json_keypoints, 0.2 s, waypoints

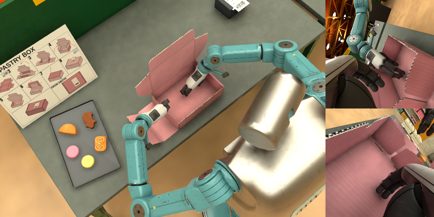R 522 -48 18, 15 1 -99, -1 100 1, 60, tips 16 10 125, 21 85 125, 5 84 125. L 493 163 128, 45 -26 -85, 6 96 -26, 50, tips 15 -15 124, 21 -78 125, 4 -81 125. Base. Camera -55 454 1527, 35 -20 -91, -61 -79 -6
{"right": {"points": [504.2, -49.7, 136.8, 522.5, -88.4, 17.8, 522.0, -8.5, 18.5], "thumb": [15.5, 9.6, 124.8], "index": [21.0, 84.8, 125.5], "middle": [4.5, 84.3, 125.1]}, "left": {"points": [439.2, 194.6, 230.4, 495.2, 196.9, 118.7, 491.0, 129.6, 137.0], "thumb": [15.2, -14.9, 124.5], "index": [21.0, -78.5, 125.4], "middle": [4.4, -81.0, 125.1]}, "base": [0.0, 0.0, 0.000]}

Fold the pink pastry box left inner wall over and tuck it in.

{"right": {"points": [502.2, -52.1, 122.6, 519.4, -91.1, 3.7, 518.3, -12.2, 3.9], "thumb": [16.6, 11.7, 124.6], "index": [22.9, 84.5, 125.8], "middle": [4.6, 84.1, 125.1]}, "left": {"points": [443.2, 245.0, 227.0, 493.6, 220.3, 117.2, 487.2, 169.0, 140.4], "thumb": [15.2, -21.4, 123.9], "index": [21.0, -73.2, 124.9], "middle": [4.4, -78.0, 125.1]}, "base": [0.0, -0.1, 0.000]}
